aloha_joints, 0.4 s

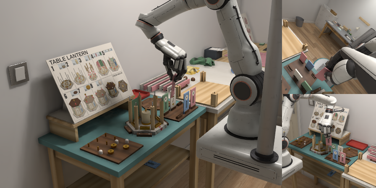R joints 8 18 96 -57 121 114, 477 -137 224, 1 0 -100, -95 -32 -1, 0, tips 21 54 176, 33 75 178, 8 75 178, -13 58 85, -28 56 78. Torso joints 530. Base. Camera -337 1160 720, 58 -73 -35, -79 -61 -3
[0.140, 0.319, 1.683, -1.002, 2.119, 1.995, 0.00, 0.021, 0.054, 0.176, 0.033, 0.075, 0.178, 0.008, 0.075, 0.178, -0.013, 0.058, 0.085, -0.028, 0.056, 0.078, 0.530, 0.000, 0.000, 0.000]

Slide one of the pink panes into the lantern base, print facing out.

[-0.005, 0.242, 1.714, -1.141, 2.029, 1.737, 0.00, 0.023, 0.063, 0.173, 0.032, 0.071, 0.177, 0.008, 0.070, 0.176, -0.014, 0.058, 0.084, -0.027, 0.056, 0.078, 0.530, 0.000, 0.000, 0.000]
